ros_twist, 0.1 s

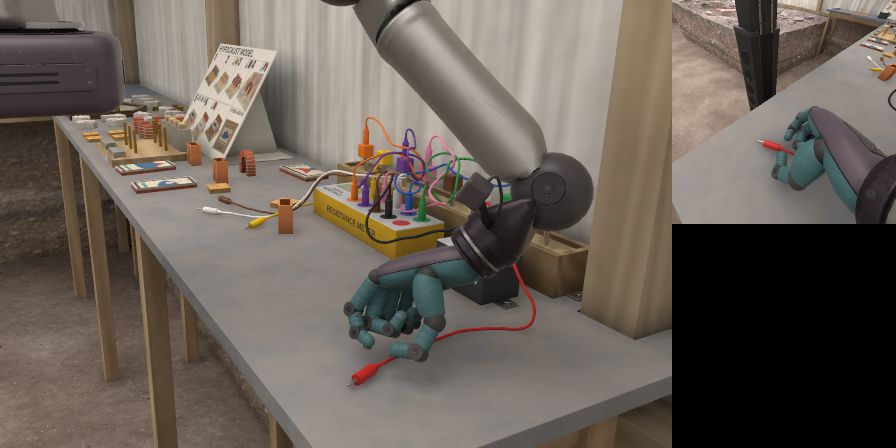R 338 -319 19, -46 -20 -87, -41 91 0, 10, tips 18 29 106, 17 65 108, 7 43 74, -10 41 66, -21 39 60. Base. Camera 28 -824 352, 43 85 -31, 89 -45 1

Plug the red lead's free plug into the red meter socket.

twist: {linear: {x: -0.053, y: -0.011, z: -0.058}, angular: {x: 0.00, y: 0.00, z: 0.00}}
gripper: {position: 0.010}
thumb: {thumb_x: 0.000, thumb_y: 0.000, thumb_z: 0.000}
index: {index_x: 0.000, index_y: 0.000, index_z: 0.000}
middle: {middle_x: 0.000, middle_y: 0.000, middle_z: 0.000}
ring: {ring_x: 0.000, ring_y: 0.000, ring_z: 0.000}
little: {little_x: 0.000, little_y: 0.000, little_z: 0.000}
cmd_vel: {linear: {x: 0.000, y: 0.000}, angular: {z: 0.00}}
